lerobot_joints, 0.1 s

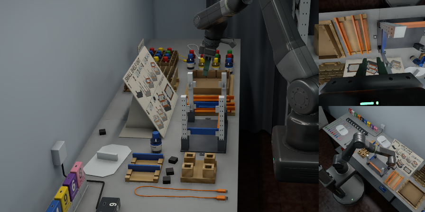R joints 45 41 77 11 54 127, 439 -424 217, 21 1 -98, -3 100 0, 28. Torso joints 526. Base. Camera 283 1454 936, 17 -89 -42, -98 -17 -5
{"j1.pos": 45.2, "j2.pos": 41.5, "j3.pos": 76.9, "j4.pos": 11.0, "j5.pos": 53.7, "j6.pos": 127.1, "grip.pos": 25, "t1.pos": 526.1, "forward.pos": 0.0, "left.pos": 0.0, "turn_left.pos": 0.0}

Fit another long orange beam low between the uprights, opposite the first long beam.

{"j1.pos": 48.2, "j2.pos": 48.2, "j3.pos": 74.4, "j4.pos": 12.2, "j5.pos": 50.2, "j6.pos": 122.3, "grip.pos": 25, "t1.pos": 526.1, "forward.pos": 0.0, "left.pos": 0.0, "turn_left.pos": 0.0}
